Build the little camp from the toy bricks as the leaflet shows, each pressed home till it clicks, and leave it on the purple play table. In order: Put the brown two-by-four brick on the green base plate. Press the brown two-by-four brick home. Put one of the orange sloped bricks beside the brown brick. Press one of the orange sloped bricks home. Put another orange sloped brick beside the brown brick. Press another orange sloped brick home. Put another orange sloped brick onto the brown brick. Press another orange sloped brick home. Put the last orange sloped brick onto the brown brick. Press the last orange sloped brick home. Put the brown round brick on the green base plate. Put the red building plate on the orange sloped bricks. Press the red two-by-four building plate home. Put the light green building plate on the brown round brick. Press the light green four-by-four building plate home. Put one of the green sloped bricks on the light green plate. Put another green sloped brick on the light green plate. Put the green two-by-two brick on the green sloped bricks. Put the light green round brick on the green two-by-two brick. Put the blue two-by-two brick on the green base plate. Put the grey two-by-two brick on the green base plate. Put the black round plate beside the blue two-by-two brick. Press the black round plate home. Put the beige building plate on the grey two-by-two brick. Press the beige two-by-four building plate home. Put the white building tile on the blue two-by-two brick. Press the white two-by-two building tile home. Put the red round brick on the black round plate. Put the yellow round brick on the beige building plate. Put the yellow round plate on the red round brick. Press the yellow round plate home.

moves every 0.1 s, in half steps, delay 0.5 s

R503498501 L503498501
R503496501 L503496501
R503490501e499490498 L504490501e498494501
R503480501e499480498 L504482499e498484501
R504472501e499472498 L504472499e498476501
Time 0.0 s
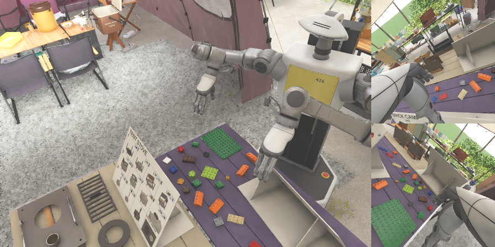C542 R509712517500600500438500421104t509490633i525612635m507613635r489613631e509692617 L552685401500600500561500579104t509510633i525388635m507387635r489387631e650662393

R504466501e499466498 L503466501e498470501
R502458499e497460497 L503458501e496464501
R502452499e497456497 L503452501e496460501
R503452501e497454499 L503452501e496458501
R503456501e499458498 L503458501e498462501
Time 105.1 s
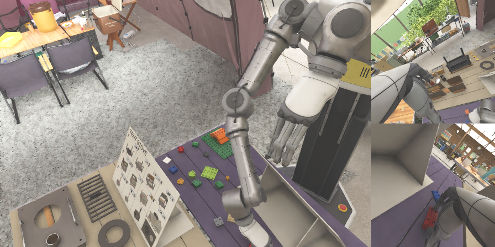C542 R546762364501600499564498423031t514518624i517582623m507547580r489543571e536662453 L545610355500600500568500573104t509510633i525388635m507387635r489387631e641586339

Rt500504500
Rt500505499m500500496r500500497
Rm500500497r500500497
Rm500500497r500500497
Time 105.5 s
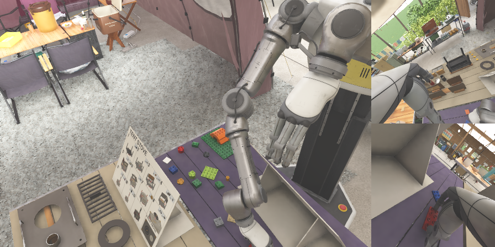C542 R546762363501600500565499424028t515520622i517581624m507547580r489543571e536662453 L545610355500600500568500573104t509510633i525388635m507387635r489387631e641586339

Rm500500497r500500497
R502494506
R499478509m500500497r500501498
R496460520500496500500
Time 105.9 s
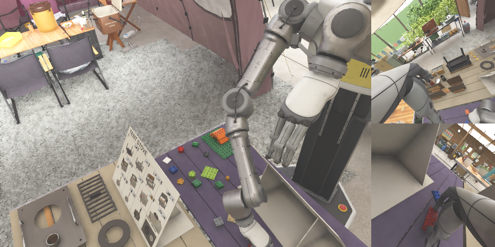C542 R546762363501600500565499424028t515519623i517580623m507547576r489544568e536662453 L545610355500600500568500573104t509510633i525388635m507387635r489387631e641586339

R487454549500486500500m500501497r500501498
R480460581500476500500e432472560
R474468600499470498500e435476569
R471472605499468498500e445480572
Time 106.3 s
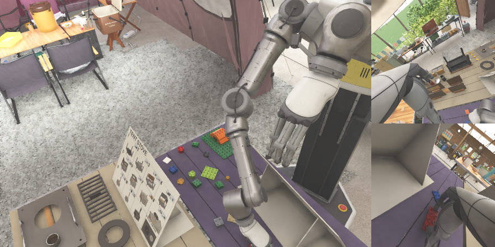C542 R546761364501600500565499424028t515519622i517580623m507547573r489544564e535662453 L545610355500600500568500573104t509510633i525388635m507387635r489387631e641586339

R472478607501468497500e455484571
R474480607502468499500
R474482609502466499500
R474484609502466499500
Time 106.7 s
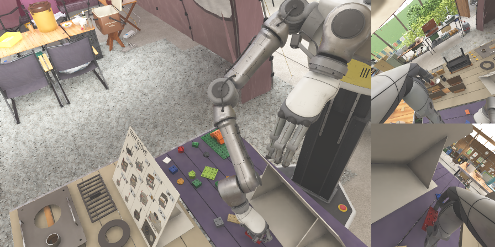C542 R543753375500600499573500432029t515519622i517580623m507548569r489545562e523657463 L545610355500600500568500573104t509510633i525388635m507387635r489387631e641586339

R474486609504466499500
R474486607502466499500e477478555
R476488608501466497500e479476554
R479492611501466497500
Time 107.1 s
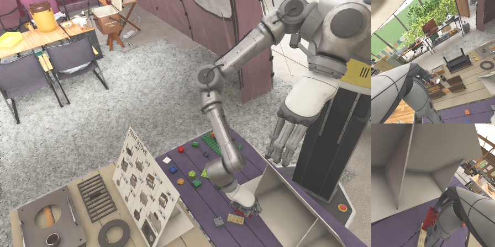C542 R538749395500600499586499448029t515519622i517580623m507548569r489545562e512652479 L545610355500600500568500573104t509510633i525388635m506387635r489387631e641586339

R486494611502468499500
R490494611502468499500
R493494613502468499500
R495492612502470499500e491474554
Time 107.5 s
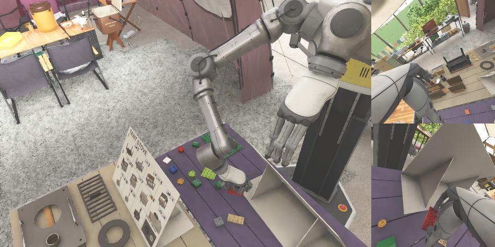C542 R532746417500600499596500470029t515519622i517580623m507548569r489545562e505647494 L545609356500600500568500573104t509510633i525388635m507387635r489387631e641586339

R495494612502472499500e492472551
R494494610502472499500
R494494610502472499500
R496492609502472499500
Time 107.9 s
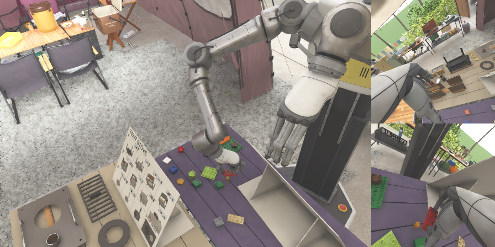C542 R528745443501600499600499496029t515519622i517580623m507548569r489545562e502643508 L544609356500600500568500573104t509510633i525388635m507387635r489387631e641586339

R496494611503472501500
R496496609502472499500
R496498609502472499500
R495500608502472499500e507472544
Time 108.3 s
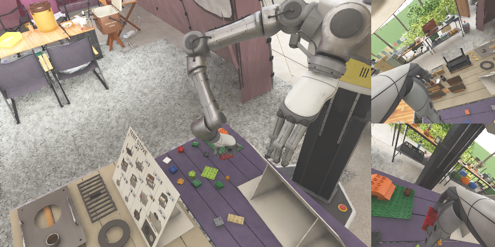C542 R527744464501600499599499514029t515519622i517580623m507548569r489545562e501636522 L544610356500600500568500573104t509510633i525388635m507387635r489387631e641586339

R496504599501476502500e506474536
R497510584501480502500e508488529
R499520553502486499500
R500524525
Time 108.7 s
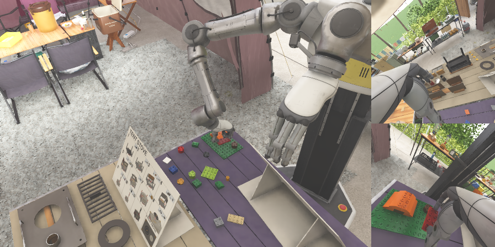C542 R526743487501600500594499534029t515519622i517580623m507548569r489545562e502630535 L544609356500600500568500573104t509510633i525388635m507387635r489387631e641586339

R503516508
R503504501501500502500
hold
hold
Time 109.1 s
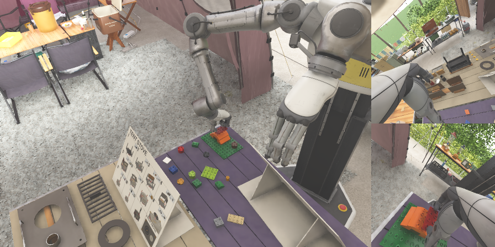C542 R525745509501600500586499552029t515519622i517580623m507548569r489545562e504625544 L544609356500600500568500573104t509510633i525388635m507387635r489387631e641586339

hold
hold
R501500497
hold
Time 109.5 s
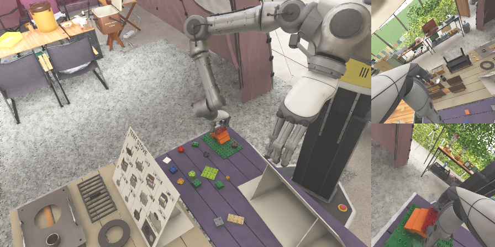C542 R525748511501600501585499553029t515519622i517580623m507548569r489545562e504627544 L544610355500600500568500573104t509510633i525388635m507387635r489387631e641586339

hold
hold
R502502499
R500506500499500503500
R499508498
